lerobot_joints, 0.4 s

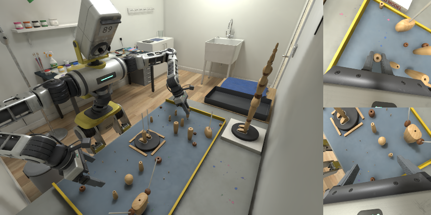R joints 83 88 -84 114 -69 68 -48, 383 -311 142, 17 47 -87, 94 -34 0, 110. L joints 98 68 -114 125 -128 67 81, 446 294 80, 49 12 -87, 24 -97 0, 21. Torso joints 395. Base. Camera 785 -452 643, -49 67 -55, 81 58 -2
{"right_j1.pos": 82.8, "right_j2.pos": 87.9, "right_j3.pos": -83.7, "right_j4.pos": 114.4, "right_j5.pos": -68.9, "right_j6.pos": 68.2, "right_j7.pos": -48.0, "right_grip.pos": 100, "left_j1.pos": 98.3, "left_j2.pos": 68.0, "left_j3.pos": -114.2, "left_j4.pos": 125.1, "left_j5.pos": -128.0, "left_j6.pos": 67.5, "left_j7.pos": 81.4, "left_grip.pos": 19, "t1.pos": 395.0, "forward.pos": 0.0, "left.pos": 0.0, "turn_left.pos": 0.0}

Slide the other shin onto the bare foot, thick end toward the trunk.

{"right_j1.pos": 82.8, "right_j2.pos": 87.9, "right_j3.pos": -83.6, "right_j4.pos": 114.3, "right_j5.pos": -68.8, "right_j6.pos": 68.3, "right_j7.pos": -47.9, "right_grip.pos": 100, "left_j1.pos": 107.1, "left_j2.pos": 66.8, "left_j3.pos": -109.8, "left_j4.pos": 133.3, "left_j5.pos": -115.6, "left_j6.pos": 69.2, "left_j7.pos": 67.7, "left_grip.pos": 0, "t1.pos": 394.3, "forward.pos": -0.1, "left.pos": 0.0, "turn_left.pos": 0.0}
